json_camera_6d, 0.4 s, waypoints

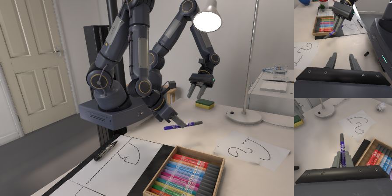R 134 100 717, 71 60 36, 20 31 -93, 13. L 224 -9 869, -48 81 -34, -73 -15 66, 40. Camera 1179, -7 -94 -34
{"right": {"position": [0.134, 0.100, 0.717], "rotation": [0.671, -0.734, -0.101, 0.204, 0.313, -0.928], "gripper": 0.013}, "left": {"position": [0.224, -0.009, 0.869], "rotation": [-0.485, -0.565, -0.668, -0.733, -0.154, 0.662], "gripper": 0.040}}

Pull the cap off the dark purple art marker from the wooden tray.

{"right": {"position": [0.128, 0.089, 0.765], "rotation": [0.583, -0.805, 0.106, 0.502, 0.254, -0.827], "gripper": 0.000}, "left": {"position": [0.221, 0.029, 0.860], "rotation": [-0.545, -0.485, -0.684, -0.703, -0.180, 0.688], "gripper": 0.040}}
